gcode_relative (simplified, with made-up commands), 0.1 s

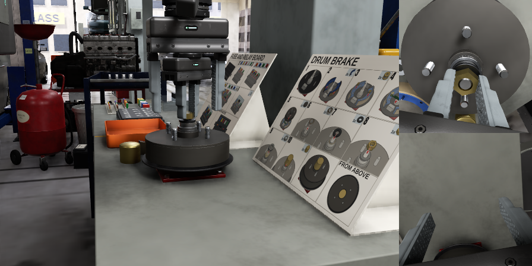R 430 -288 197, 0 0 -100, -100 1 0, 80. L 502 -2 137, 0 0 -100, -84 -54 0, 26. Camera 290 -846 274, 27 94 -21, 96 -27 0

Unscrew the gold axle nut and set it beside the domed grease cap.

T2 G91 G1 X-0.1 Y0.0 Z0.0 A-0.1 B-0.2 C12.8 S0.1
